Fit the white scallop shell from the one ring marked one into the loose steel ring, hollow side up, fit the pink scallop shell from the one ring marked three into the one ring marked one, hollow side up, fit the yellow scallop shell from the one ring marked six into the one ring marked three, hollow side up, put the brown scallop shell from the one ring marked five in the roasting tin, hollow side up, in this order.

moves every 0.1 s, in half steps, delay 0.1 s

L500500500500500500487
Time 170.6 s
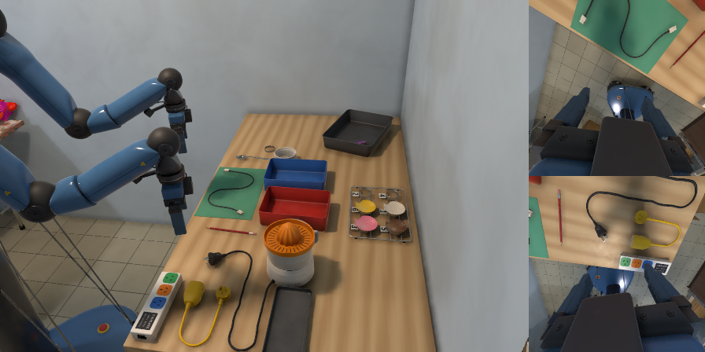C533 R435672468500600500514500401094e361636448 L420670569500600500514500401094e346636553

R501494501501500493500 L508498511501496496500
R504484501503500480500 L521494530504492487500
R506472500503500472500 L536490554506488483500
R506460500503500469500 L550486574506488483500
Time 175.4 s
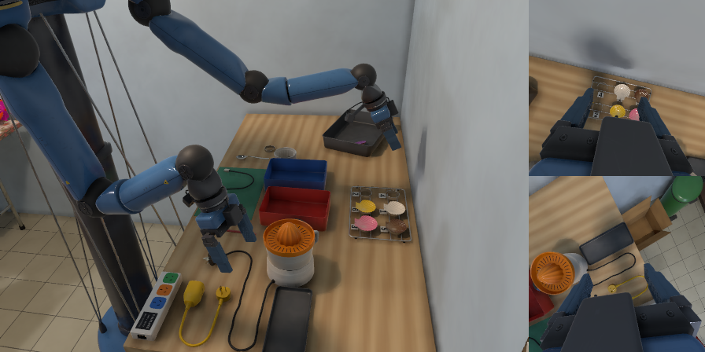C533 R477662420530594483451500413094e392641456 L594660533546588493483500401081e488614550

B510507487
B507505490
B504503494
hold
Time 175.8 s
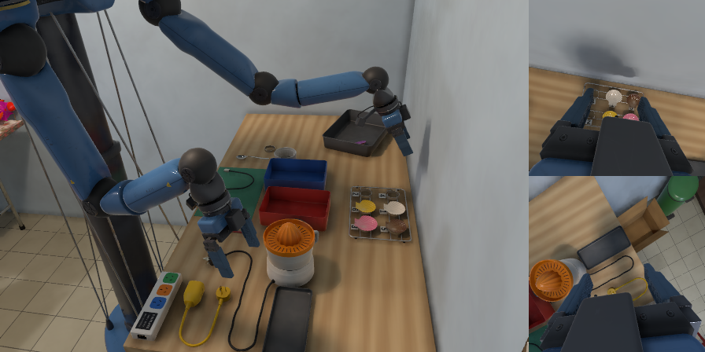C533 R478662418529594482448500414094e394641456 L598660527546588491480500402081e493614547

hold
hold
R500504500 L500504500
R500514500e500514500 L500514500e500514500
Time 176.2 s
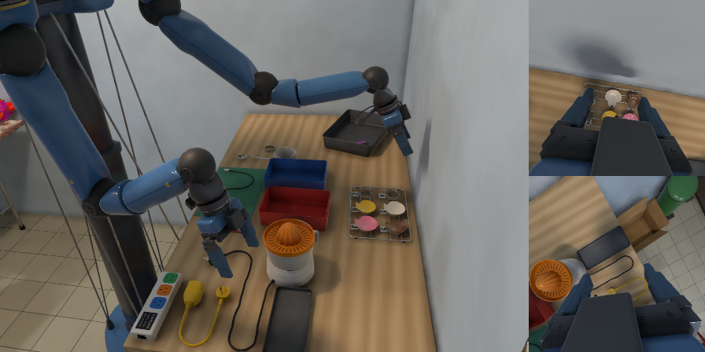C533 R478662418529594482448500414094e394641456 L598660527546588491480500402081e493614547

R500526500e500528500 L500526500e500530500
R500536500e500538500 L500536500e500538500
R500544500e499540501 L500544500e500540500
R500550500e496542501 L500548500e500540500
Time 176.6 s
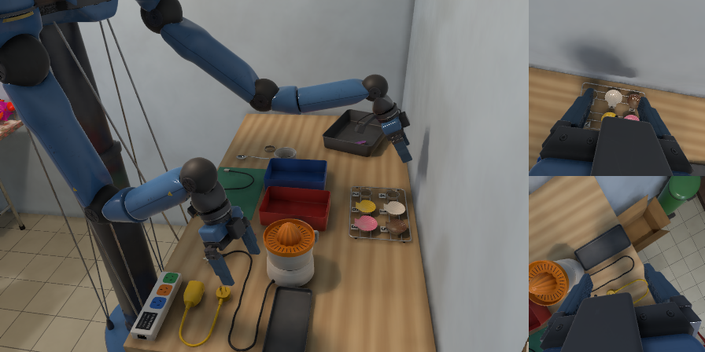C533 R478670418529594482448500414094e394649456 L598668527546588491480500402081e493622547

R499544501e499540501 L500544500e500540500
R499538501e500540500 L500538500e500540500
R500538500e500540500 L500538500e500540500
R500540500e500540500 L500538500e500540500
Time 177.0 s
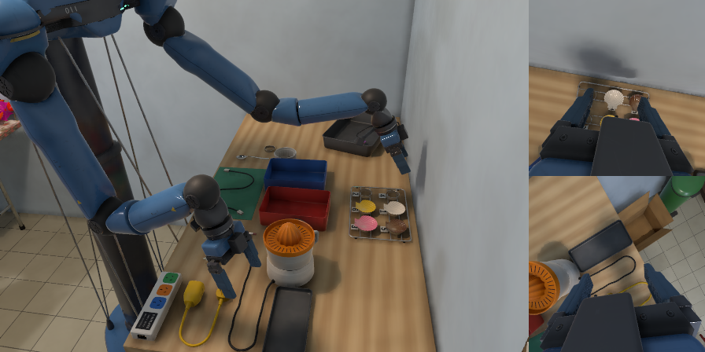C533 R478680418529594482448500414094e394658457 L598678527546588491480500402081e493631547

R500540500e500540500 L500540500e500540500
R500540500e500540500 L500540500e500540500
R499540499e500540500 L499540501e500540500
R499536499e500540500 L499536501e500540500
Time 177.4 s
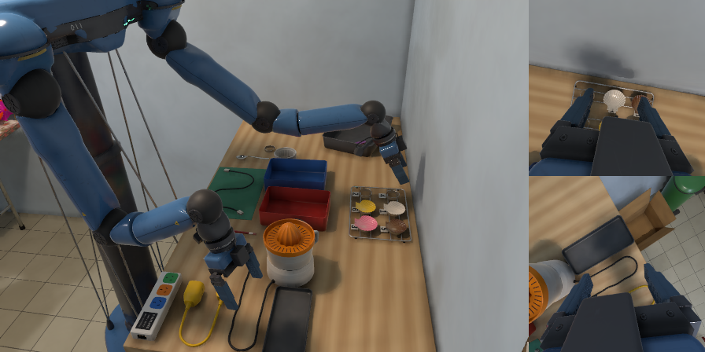C533 R478689418529594482448500414094e394667457 L598687527546588491480500402081e493640547

R500536500e501540499 L500536500e500540500
R500538500e500540500 L500538500e500540500
R499540501e500540500 L500540500e500540500
R499540501e500540500 L500540500e500540500
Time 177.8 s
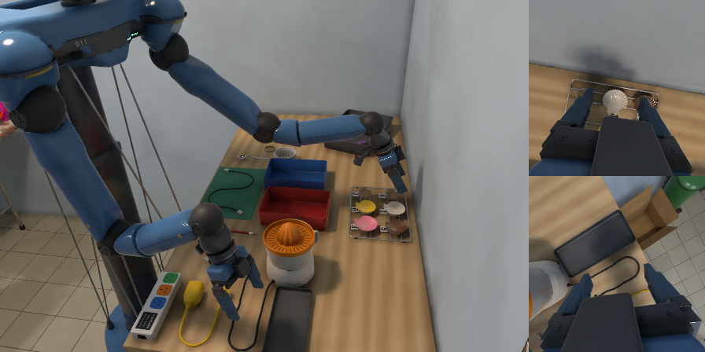C533 R478698418529594482448500414094e394676457 L598696527546588491480500402081e493649547

R500538500e500540500 L499538499e500540500
R500536500e501538499 L499534499e500540500
R500528500e504538499 L500528500e500538500
R500518500e504528499 L500518500e500528500
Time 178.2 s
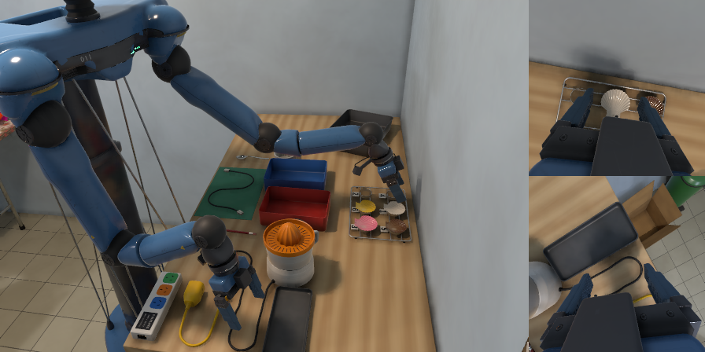C533 R478706418529594482448500414094e394685456 L598704527546588491480500402081e493658547

hold
L499500501
hold
hold
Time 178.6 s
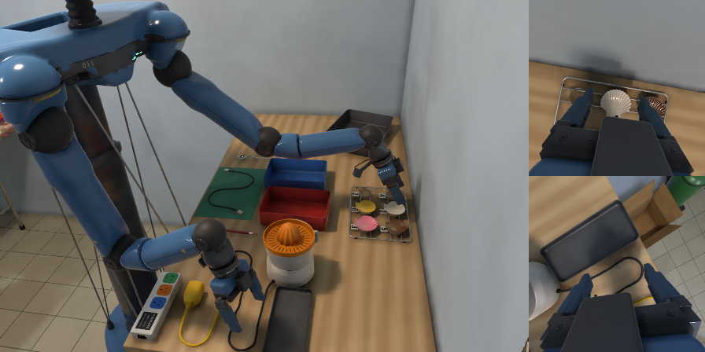C533 R478706418529594482448500414094e394686456 L598705527546588491480500402081e493659547

hold
L494520497
L489538494
L490544496
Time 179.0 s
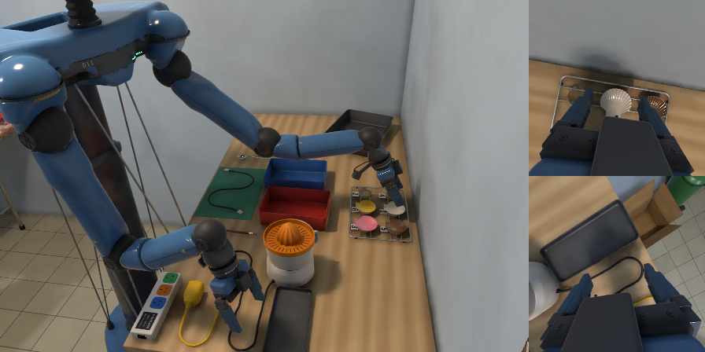C533 R478706418529594482448500414094e394686456 L597709526546588491480500402081e492661547

L496544499
L499540499
L499530499500500500486
L500518500
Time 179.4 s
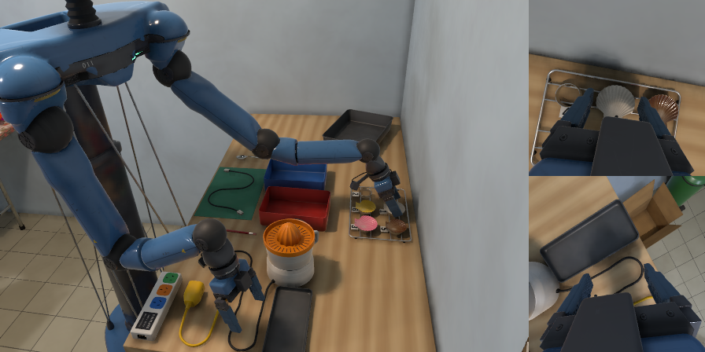C533 R478706418529594482448500414094e394686456 L597718526546588491480500402081e491661546

L500510500
hold
hold
hold
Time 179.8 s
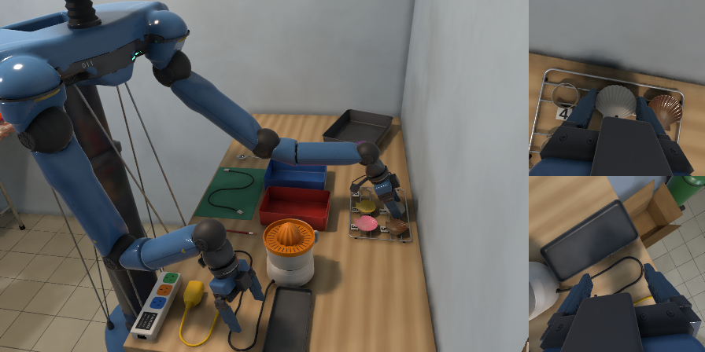C533 R478706418529594482448500414094e394686456 L597719526546588491480500402070e491661546

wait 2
L499482501
L497458503
L487432515
L473422532
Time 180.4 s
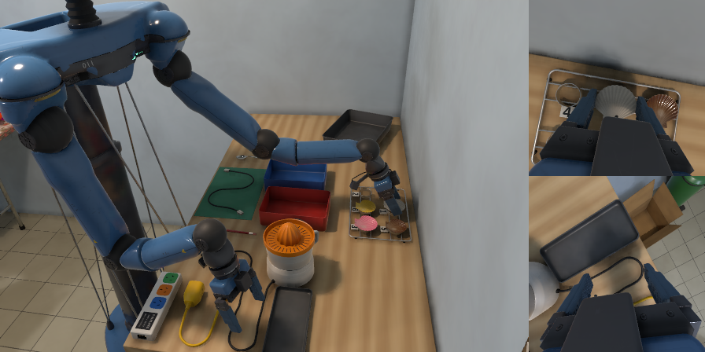C533 R478707418529594482448500414094e394686456 L596712527546588491480500402070e490663547

L456440555
L440468573
L434488581
L433498583499500501500
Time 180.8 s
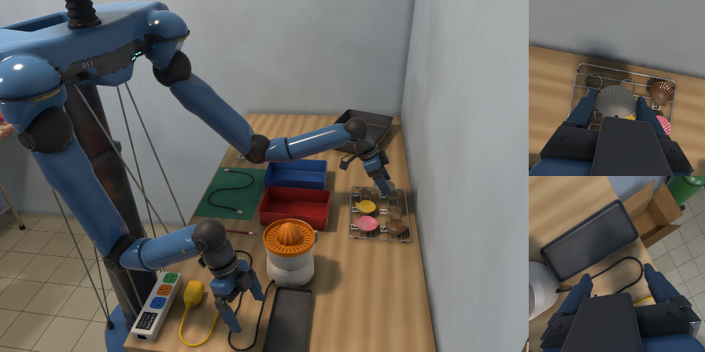C533 R478706418529594482448500414094e394686456 L585701540546588491480500402070e480672554

L433502583
L431502584
L431500584
L431500581
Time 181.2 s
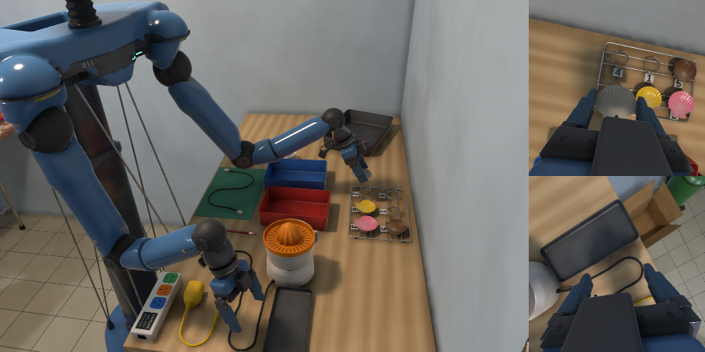C533 R478706418529594482448500414094e394686456 L570701558546588490480500402070e467680562

L431502581
L431502584
L431502584
L431500584
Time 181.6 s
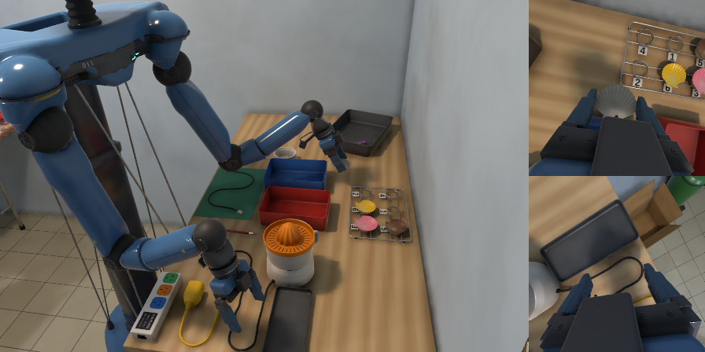C533 R478706418529594482448500414094e394686456 L555701576546588490480500402070e456684567

L431500584
L433502583
L431502581
L431500581
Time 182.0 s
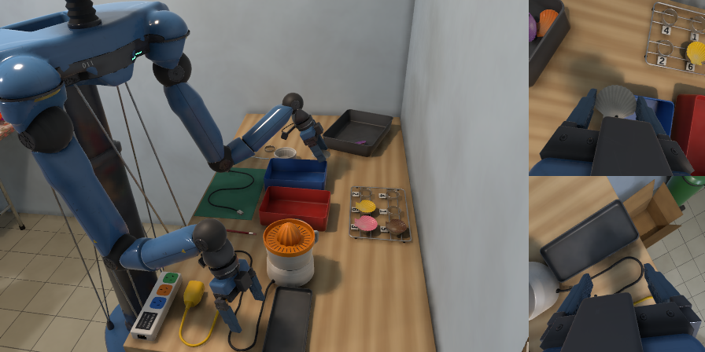C533 R478706418529594482448500414094e394686456 L540701595546588490480500402070e448686570

L433500583
L433502583
L431500581
L431500581
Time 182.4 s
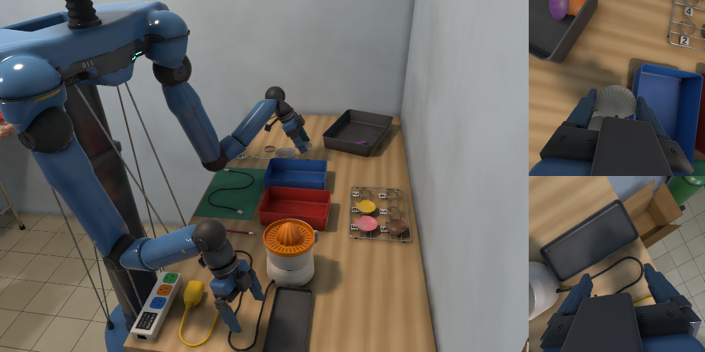C533 R478706418529594482448500414094e394686456 L525702613546588490480499402070e443687574

L431500581
L434500581
L434500581
L436500577
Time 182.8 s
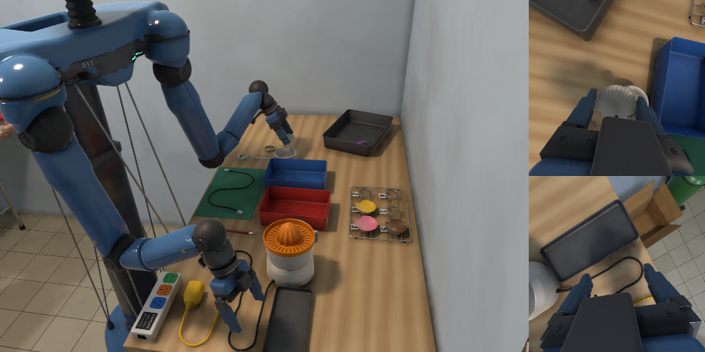C533 R478706418529594482448500414094e394686456 L510702631546588490480499402070e441686581

L450500560
L466500542
L481500521
hold
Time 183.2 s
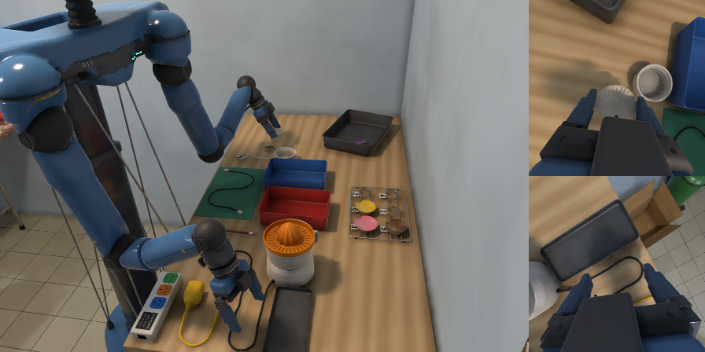C533 R478706418529594482448500414094e394686456 L500702643546588490480499402070e440685586

hold
hold
hold
hold
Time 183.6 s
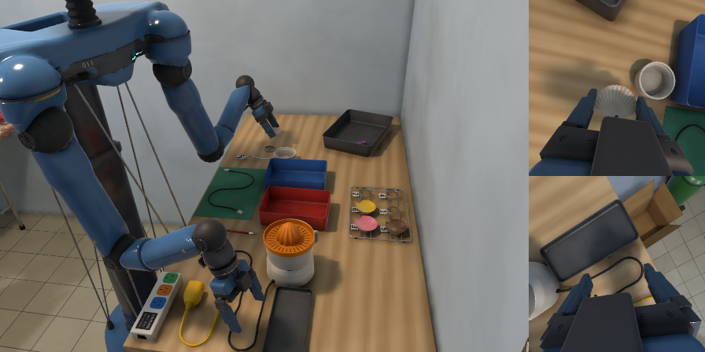C533 R478706418529594482448500414094e394686456 L500702644546588490480500402070e440685585

L494512503
L486526506501498499500
L482544507
L482554507
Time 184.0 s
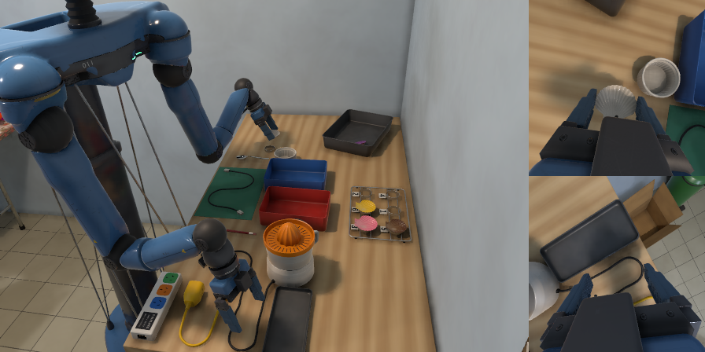C533 R478706418529594482448500414094e394686456 L497708645546588491481500402070e438686583

L487550504
L496540501
L499534501
L499530499500500500512
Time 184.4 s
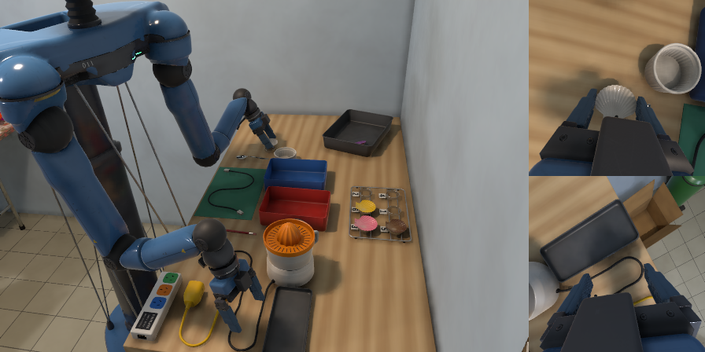C533 R478706418529594482448500414094e394686456 L496717645546588491481500402070e436687581

L499520499
L500510500
hold
hold
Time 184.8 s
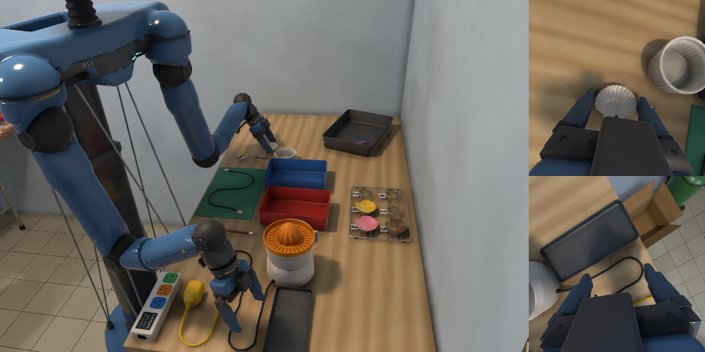C533 R478706418529594482448500414094e394686456 L496720645546588491481500402082e436687580

hold
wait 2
L500478500
L500454497
L506432486
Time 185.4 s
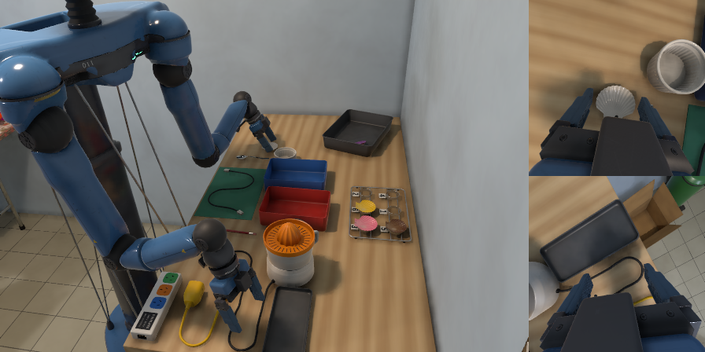C533 R478706418529594482448500414094e394686456 L496715645546588491481500402082e436687581

L516420470
L532434447
L543458424
L549480410
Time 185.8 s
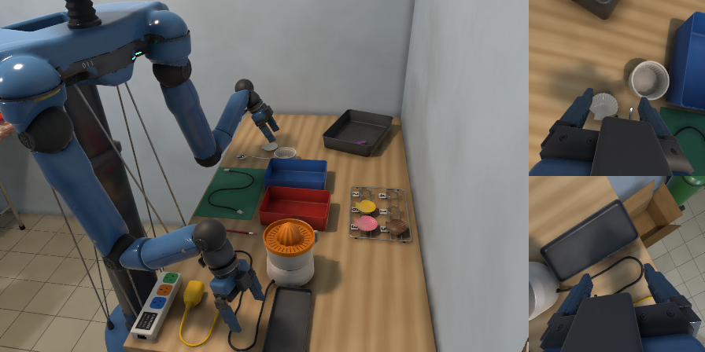C533 R478706418529594482448500414094e394686456 L502701634546588492481501402082e438687578

L550496406
L552500407
L552500407
L550500406
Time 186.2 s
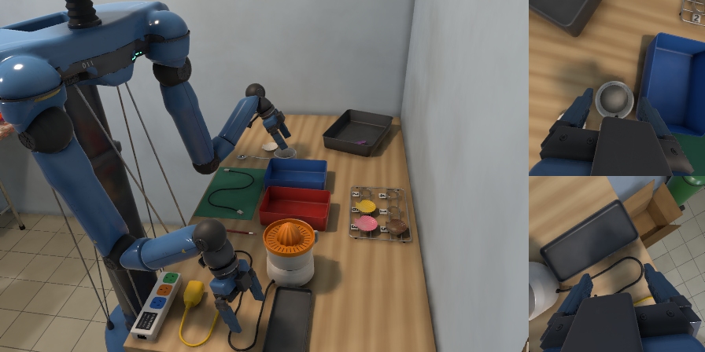C533 R478706418529594482448500414094e394686456 L513701613546588492481501402082e436689569

L549500407
L550498409
L552498407
L552500407
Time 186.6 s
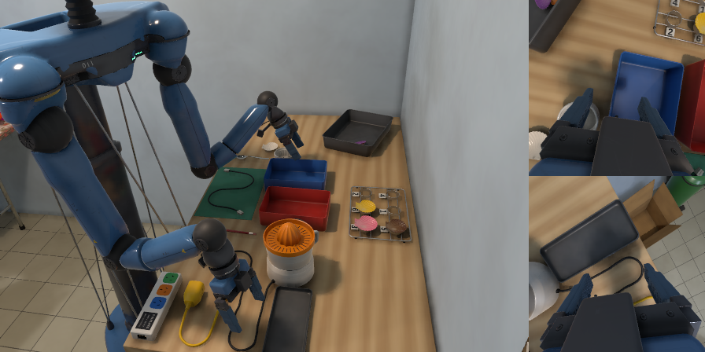C533 R478706418529594482448500414094e394686456 L525701592546588492481501402082e436689565

L550500409497502500500
L550500409
L552500407
L552500407
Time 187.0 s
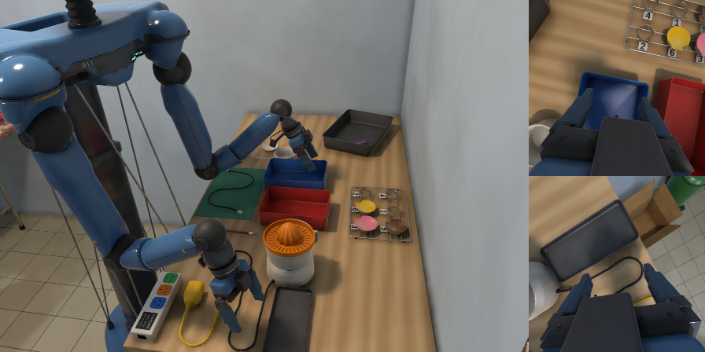C533 R478706418529594482448500414094e394686456 L536701571546588491481500402082e441689562

L552498407
L552498407
L552500407
L550500409
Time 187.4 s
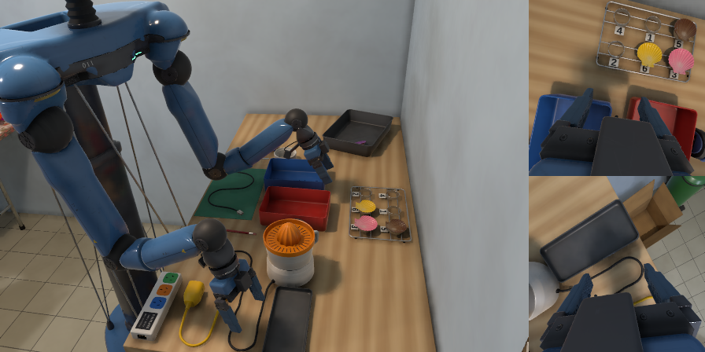C533 R478706418529594482448500414094e394686456 L547701550546588491481500402082e450687558

L550498409
L550498409
L550498409
L550498409
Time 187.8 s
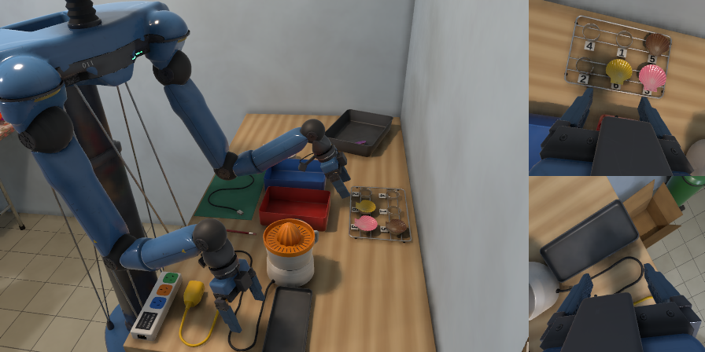C533 R478706418529594482448500414094e394686456 L559701529546588491481500402082e461682551

L547498414
L536498431
L526498452
L514498477
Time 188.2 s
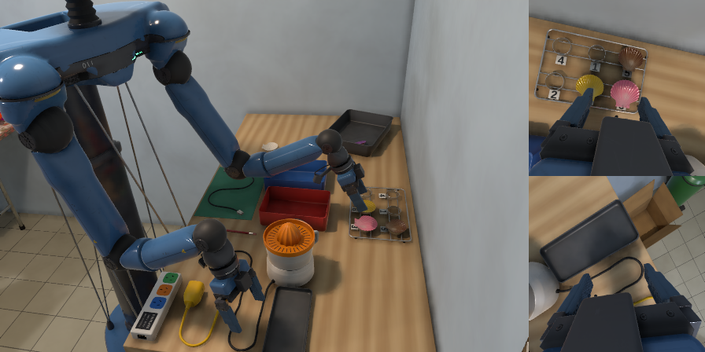C533 R478707418529594482448500414094e394686456 L567701513546588491481500402082e469677544

L504498496
R499498501
L499500501
L500502500
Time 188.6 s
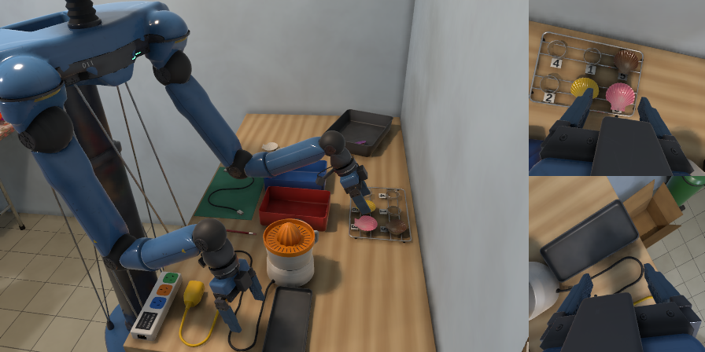C533 R478706418529594482448500414094e394686456 L567701513546588490480500402082e470677543

L504512493
L506526486501500501500
L509542483
L509554483
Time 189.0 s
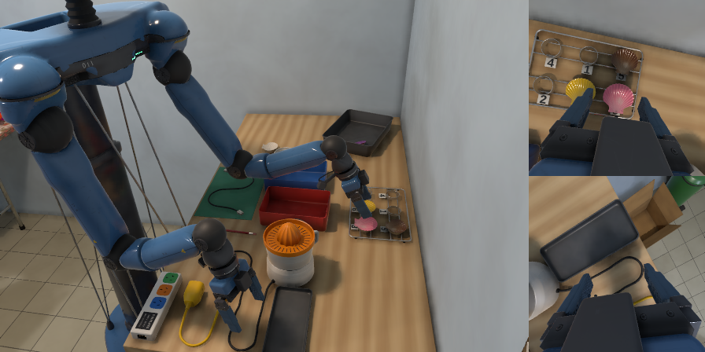C533 R478706418529594482448500414094e394686456 L569706510545589491480500402082e470677542

L504550490
L500538497
L500532500
L499528501500500500488
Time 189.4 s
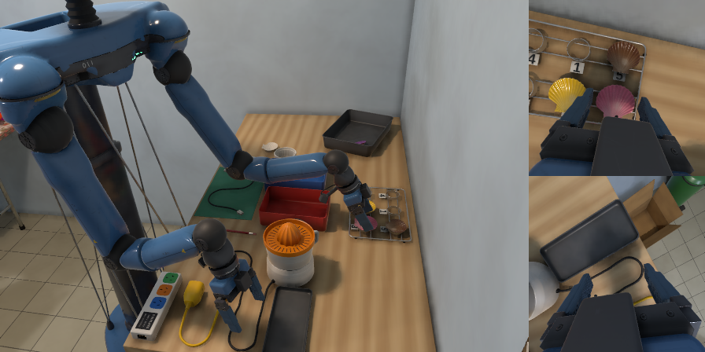C533 R478706418529594482448500414094e394686456 L570716509545589491480500402082e469677542

L499518501
L500510500
hold
hold
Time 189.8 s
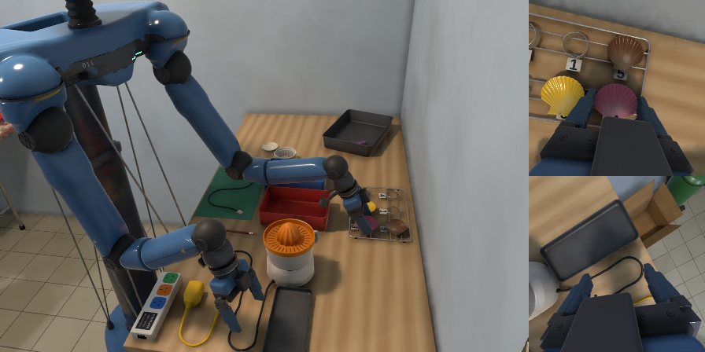C533 R478706418529594482448500414094e394686456 L569719509546589491481500402073e469677542

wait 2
L500484500
L503466503
L524454516
L546452530
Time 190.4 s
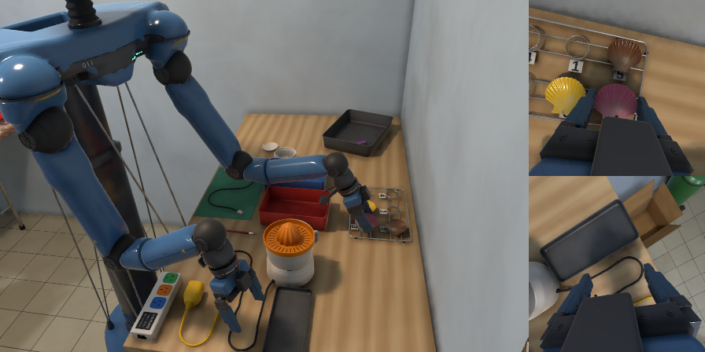C533 R478706418529594482448500414094e394686456 L570714509546589491480500402073e471676542

L563468542500500500500
L573490549
L577498550
L572500547
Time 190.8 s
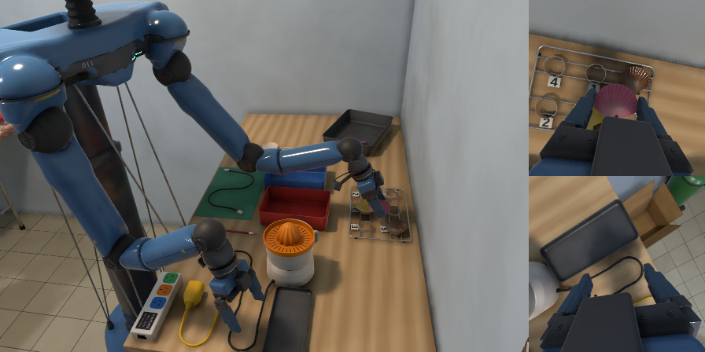C533 R478706418529594482448500414094e394686456 L585709519545589491480500402073e484668545

L555500536500500497500
L538498524
L518498513
hold
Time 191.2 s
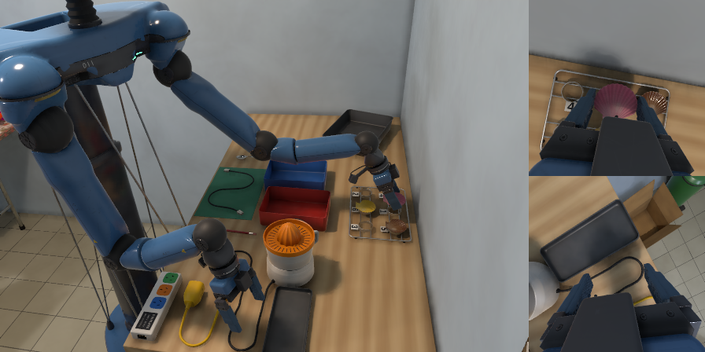C533 R478706418529594482448500414094e394686456 L596709526546588491480500402073e491661547

hold
hold
hold
hold
L500520500499500501500
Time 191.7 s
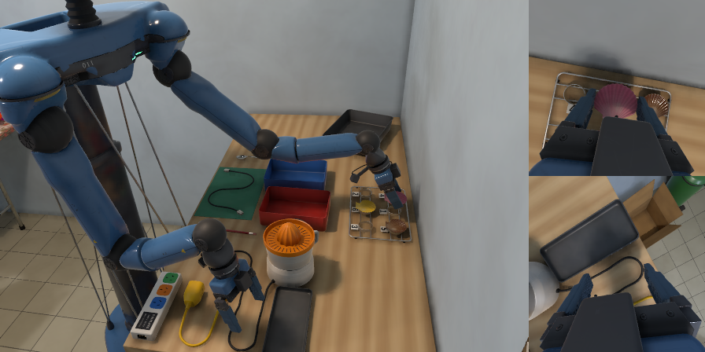C533 R478706418529594482448500414094e394686456 L596709526546588491480500402073e491662547

L500540500
L501542499
L500534500500500500510
L500520500500500500509
